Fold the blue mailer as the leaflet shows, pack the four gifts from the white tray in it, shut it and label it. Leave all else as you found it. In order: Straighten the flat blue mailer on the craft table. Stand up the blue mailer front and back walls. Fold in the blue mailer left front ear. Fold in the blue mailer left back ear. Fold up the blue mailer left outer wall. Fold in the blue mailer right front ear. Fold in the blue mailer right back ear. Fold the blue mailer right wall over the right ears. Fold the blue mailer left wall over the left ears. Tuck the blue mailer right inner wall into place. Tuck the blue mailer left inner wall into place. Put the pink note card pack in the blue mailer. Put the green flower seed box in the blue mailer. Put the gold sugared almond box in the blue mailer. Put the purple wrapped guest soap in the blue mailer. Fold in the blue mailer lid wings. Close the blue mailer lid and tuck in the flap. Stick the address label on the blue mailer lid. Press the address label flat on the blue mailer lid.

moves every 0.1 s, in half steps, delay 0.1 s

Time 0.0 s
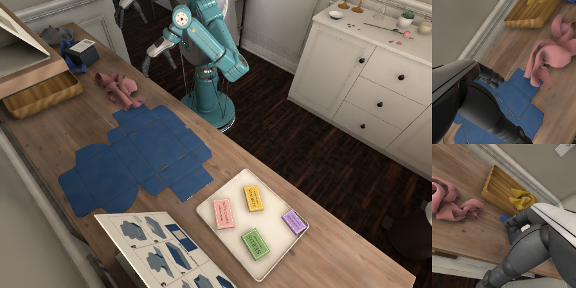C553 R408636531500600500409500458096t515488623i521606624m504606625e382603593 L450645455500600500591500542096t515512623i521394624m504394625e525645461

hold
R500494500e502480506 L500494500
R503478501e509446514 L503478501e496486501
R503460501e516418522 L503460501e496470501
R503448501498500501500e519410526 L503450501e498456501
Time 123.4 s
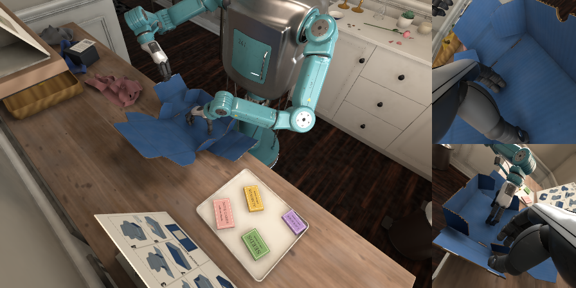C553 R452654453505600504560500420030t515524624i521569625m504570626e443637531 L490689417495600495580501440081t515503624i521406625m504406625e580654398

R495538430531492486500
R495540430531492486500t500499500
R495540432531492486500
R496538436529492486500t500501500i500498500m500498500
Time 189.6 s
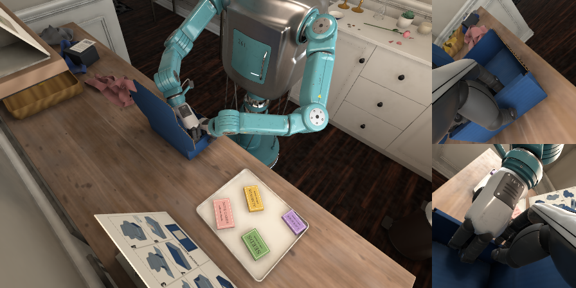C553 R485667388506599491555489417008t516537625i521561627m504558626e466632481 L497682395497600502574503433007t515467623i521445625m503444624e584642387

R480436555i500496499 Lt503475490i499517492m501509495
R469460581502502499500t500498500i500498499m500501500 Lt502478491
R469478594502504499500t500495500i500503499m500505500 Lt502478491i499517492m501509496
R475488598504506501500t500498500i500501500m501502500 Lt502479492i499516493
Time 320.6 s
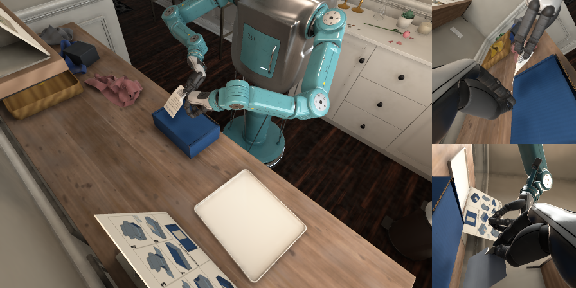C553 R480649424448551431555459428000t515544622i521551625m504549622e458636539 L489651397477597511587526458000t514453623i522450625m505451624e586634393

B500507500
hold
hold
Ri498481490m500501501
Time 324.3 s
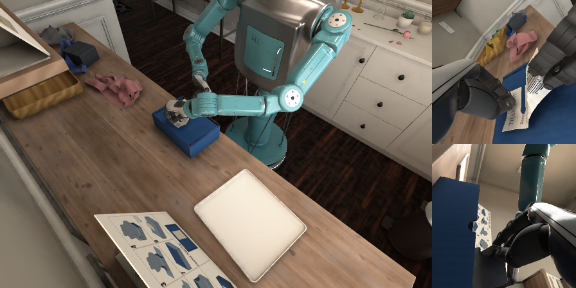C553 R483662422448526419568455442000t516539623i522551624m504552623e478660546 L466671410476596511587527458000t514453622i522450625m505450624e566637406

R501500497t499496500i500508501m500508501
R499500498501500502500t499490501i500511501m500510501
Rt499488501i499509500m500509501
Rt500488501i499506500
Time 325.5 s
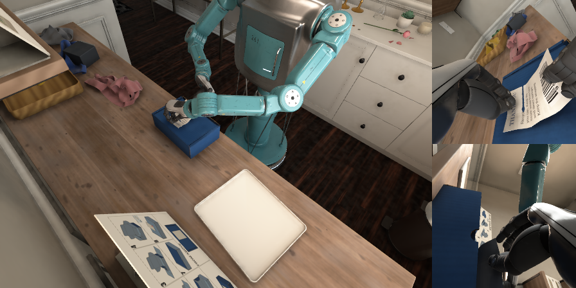C553 R487665425448526419568456442019t515530624i521563625m504564625e481662548 L465671410476596511587527458000t514452622i522450625m505450624e566637406

R515502514t500504499i500498499
R515504514t499499500i500502500m500501500
R512502511t499495502i500505501m500503501
Rt499494502i500505501
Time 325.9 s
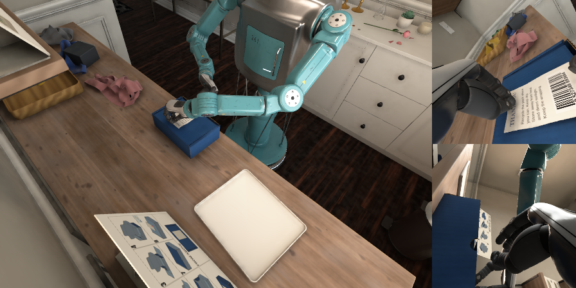C553 R490665427448526419568456442017t515532623i521563624m504564625e482662551 L465671410476596511587527458000t514452622i522450625m505450624e566637406

Ri500504501
Rt500498500
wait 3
R498502501
hold
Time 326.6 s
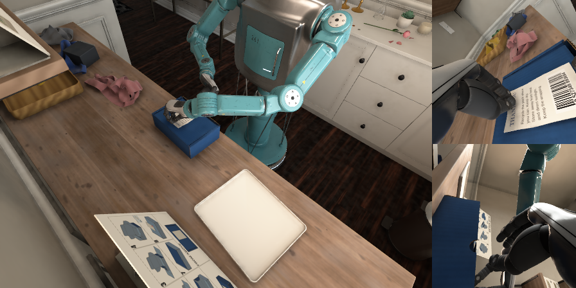C553 R490665428448526419568456442024t515527624i521566625m504566625e482662551 L465671410476596511587527458000t514452622i522450625m505450624e566637406

hold
R497500499
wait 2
R482484537t500497500i500503500m500503500
R464466572499500496500 L501512497
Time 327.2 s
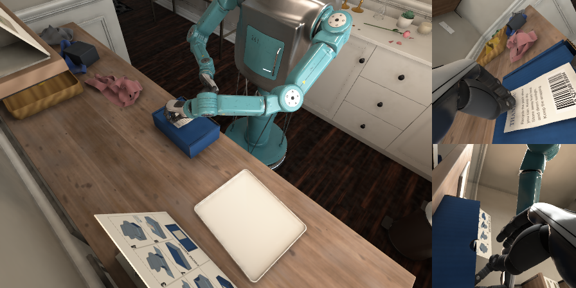C553 R489664430448526419568456442025t515527624i521567625m504566625e481661554 L465671410476596511587527458000t514452622i522450625m505450624e566637406

R446464582500504485500t500492500i500507500m500508500e479458584 L502494499
R436474571500510473500t500498500i500502500m500503500e491464576 L505476503
R430478564499514465500t500494500i500506500m500506500 L526476523
R431478566499514463500t500498500i500502500m500502500 L548492546
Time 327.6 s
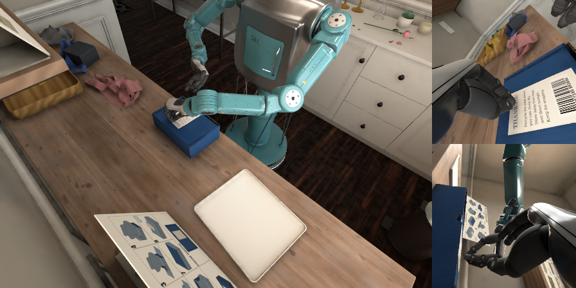C553 R476658446449535422556445439036t515522624i521572626m504572625e478653571 L468667412477597511587526458000t514453622i522450625m505450624e568638405

R433478566499512465500t501493500i500507500m500507500 L539512538
R430480564499512465500t501498500i500501500m500502500 L515520514
R428482565499514465500t500493500i500506500m500506500 L501524502
R433482561500514466500t500490500i500510500m500510500 L500522500
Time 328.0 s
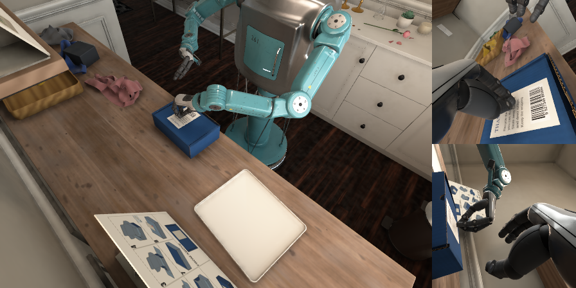C553 R462654461453548426534432435046t515516624i521577626m504578625e480645584 L473671416477597511587526458000t514453622i522450625m505450624e574643404

R460488538500508479500t500488500i500512500m500512500 L500514500
R485496513m500508500
hold
hold
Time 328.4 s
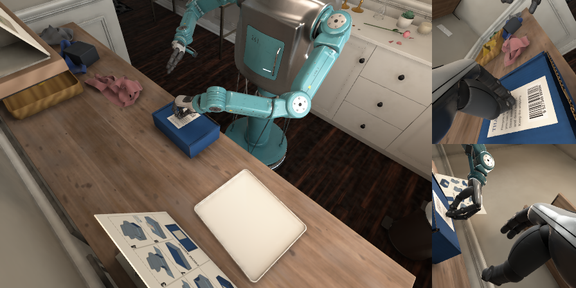C553 R457652466455552427526430434069t515505624i521589626m504589625e480641588 L473671416476596511587527458000t514452622i522450625m505450624e574643404

hold
hold
L500496500
L505482503
L527480525e525502486
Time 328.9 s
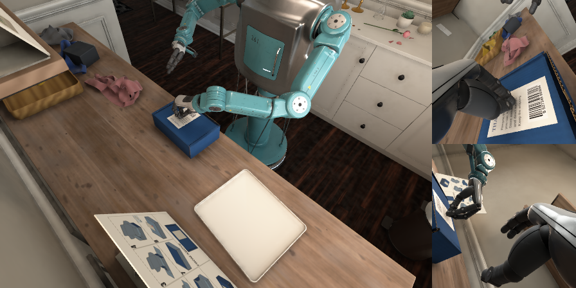C553 R457652465455552427526430434070t515504624i521589626m504589625e480641588 L473670417477597511587526458000t514453622i522450625m505450624e574642404

L547492544e544516486
L537510537e536518493
L513518515e515512501
L501522502
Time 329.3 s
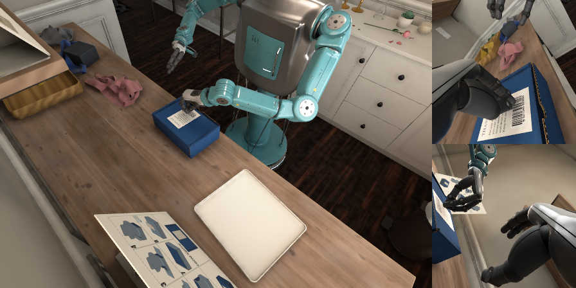C553 R457652466455552427526430434070t515504624i521589626m504589625e480641588 L480670423477597511587526458000t514453622i522450625m505450624e580645402

L500520500
L500514500
hold
R497502499
hold
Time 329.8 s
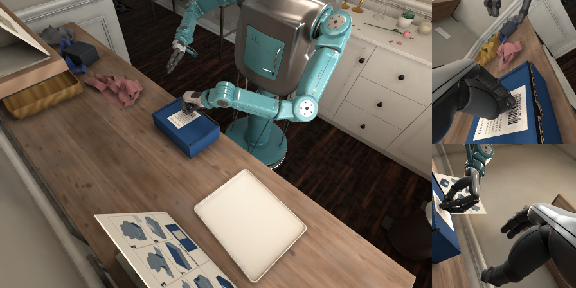C553 R457652466455552427526430434070t515504624i521589626m504589625e480641588 L479671423476596511587527458000t514452622i522450625m505450624e581646403

hold
L500502500
L500490500
L500480500
L505470496
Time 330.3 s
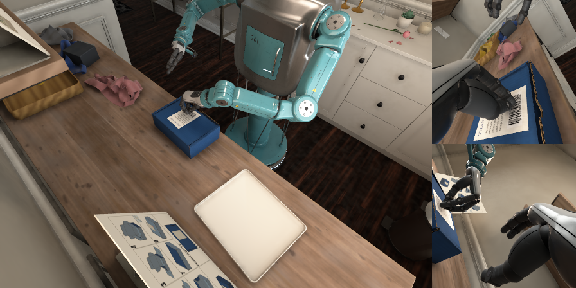C553 R457652465455552427526430434070t515504624i521589626m504589625e480641588 L479669423477597511587526458000t514453622i522450625m505450624e580645402

L528464476t504484492i498513493m500503497
L555462455t502496499i499504498m500499500
L570460444t501512502i500491500m500491501
L572460443t501508502i500497500m500496501
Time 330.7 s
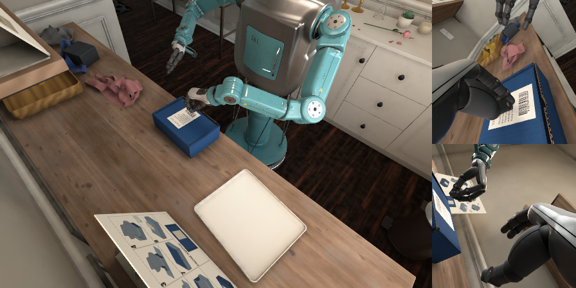C553 R457652465455552427526430434070t515504624i521589626m504589625e480641588 L489662415476597511587526458000t514455623i521446626m504447624e588642396

L570460444t501512502i500493500m500492501
L570462442t501505501i500498500m500498501
L570462442t500508500i500493500m500493500
L570460444t500502500i500499500m500498500
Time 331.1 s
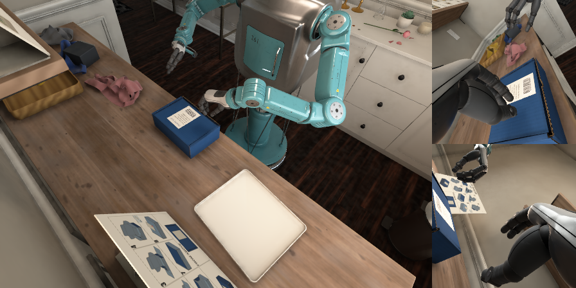C553 R457652465455552427526430434070t515504624i521589626m504589625e480641588 L504653403476597511587526458010t515466625i521441625m504441625e601638391

L570460444t500506500i500494500m500494500
L567464447t500510500i500490500m500490500
L542478466t500515500i500485500m500485500
L515492489t500518500i500483500m500484500
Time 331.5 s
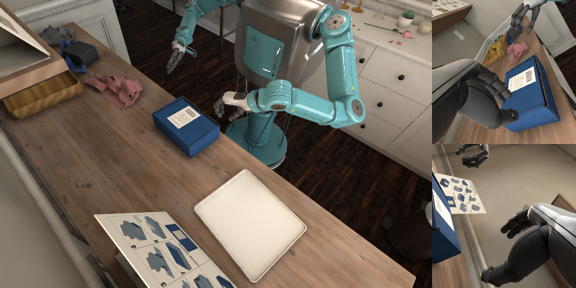C553 R457652465455552427526430434070t515504624i521589626m504589625e480641588 L517646393476597511587526458031t515476625i521430625m504429625e612634388

L500500500t500518500i500482500m500483500
Lt500514500i500486500m500486500
Li500492500
hold
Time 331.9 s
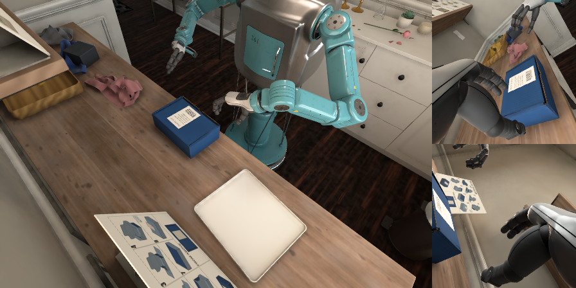C553 R457652465455552427526430434070t515504624i521589626m504589625e480641588 L517646393477597511587526458068t515494625i521411626m504411625e612634388

Lm500499500
hold
hold
hold
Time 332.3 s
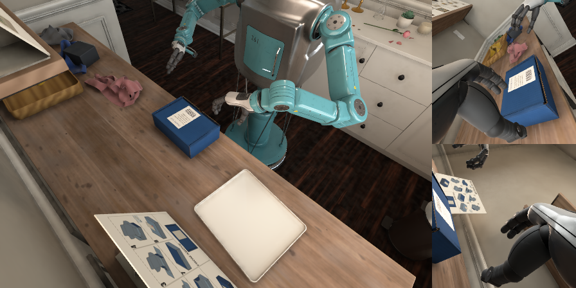C553 R457652465455552427526430434070t515504624i521589626m504589625e480641588 L517646393477597511587526458070t515496625i521411626m504410625e612634388

hold
hold
hold
hold
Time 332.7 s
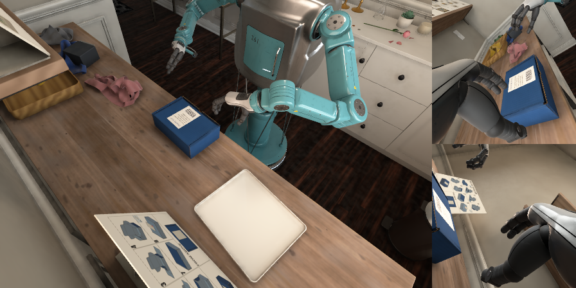C553 R457652465455552427526430434070t515504624i521589626m504589625e480641588 L517646393477597511587526458070t515496625i521411626m504410625e612634388

done
